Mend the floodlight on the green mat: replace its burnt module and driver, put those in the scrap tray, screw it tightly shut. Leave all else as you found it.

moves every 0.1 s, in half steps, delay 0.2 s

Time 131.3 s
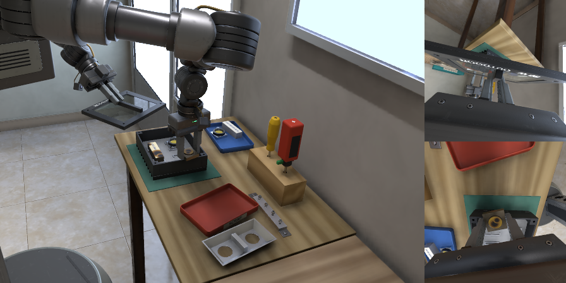C530 R494648478500600500426500433043e512551427 L434636538570558458551501586011e340590613

R524510424500462500500
R524510424500462500500
R522510425500462500500
R522510425500462500500
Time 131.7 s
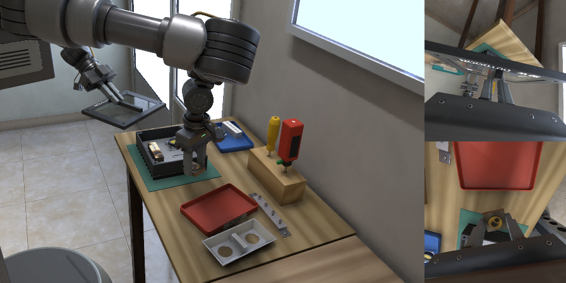C530 R499650461500600500449500414043e508551411 L434636538570558458551501586011e340590613

R523510426500462500500
R523510426498464499500
R520510431498466499500
R517508441500470500500
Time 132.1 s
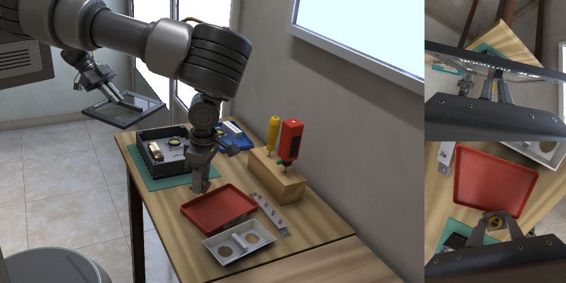C530 R504652447501600500470500405043e503550396 L434636538570558458551501586011e340590613

R515506453500476500500
R510504466501482498500
R504502484
R501500494
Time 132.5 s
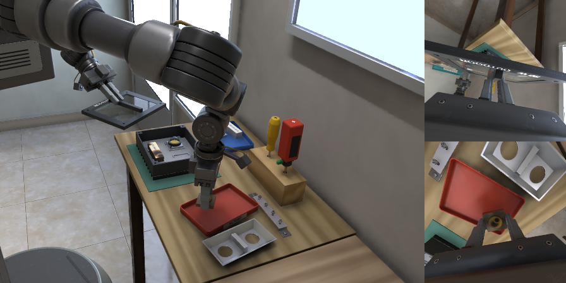C530 R507654437501600500487500401043e498549388 L434636538570558458551500586011e340590613

hold
hold
hold
R502514501499498502500
R504530505
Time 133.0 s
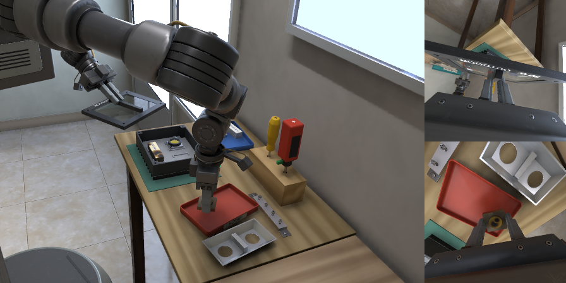C530 R507654436501600500488500401043e498549387 L434636538570558458551500586011e340590613

R504540505499498502500e515512527
R503538502e512510523
R502528501e509506517
R500518500
